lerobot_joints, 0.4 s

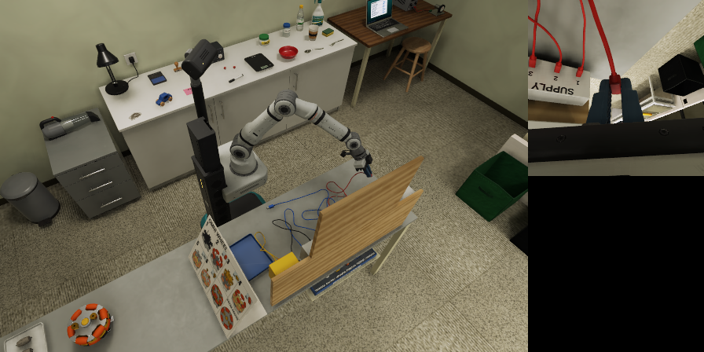R joints 45 29 94 -16 24 25, 525 -496 186, 31 -47 -83, 84 54 1, 11. Torso joints 420. Base. Camera -477 -1093 1481, 33 53 -78, 85 -53 -1
{"j1.pos": 44.8, "j2.pos": 29.0, "j3.pos": 94.1, "j4.pos": -15.9, "j5.pos": 24.4, "j6.pos": 25.4, "grip.pos": 10, "t1.pos": 419.7, "forward.pos": 0.0, "left.pos": 0.0, "turn_left.pos": 0.0}

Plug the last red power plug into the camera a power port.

{"j1.pos": 49.5, "j2.pos": 38.2, "j3.pos": 74.9, "j4.pos": -28.6, "j5.pos": 41.3, "j6.pos": 51.9, "grip.pos": 0, "t1.pos": 419.7, "forward.pos": 0.0, "left.pos": 0.0, "turn_left.pos": 0.0}
